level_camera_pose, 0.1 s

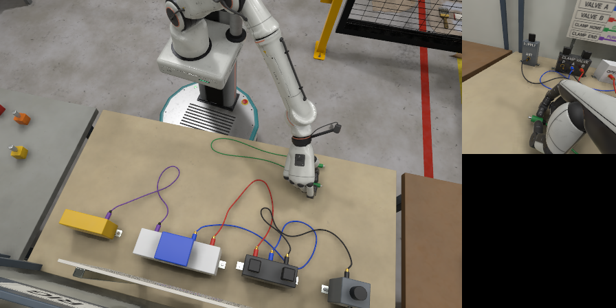R 298 1049 362, 41 90 -14, -32 0 -95, 0, tips 25 51 154, 28 79 156, 9 62 93, -14 58 82, -31 58 75. Base. Camera 1875, -1 90 43, 100 1 0
R575762341541590486468500405000t500500500i500500500m500500500r500500500l500500500 B500500500

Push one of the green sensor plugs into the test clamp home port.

R572755340540590484463500407000t503518492i502482490m500501497r500502498l500501498
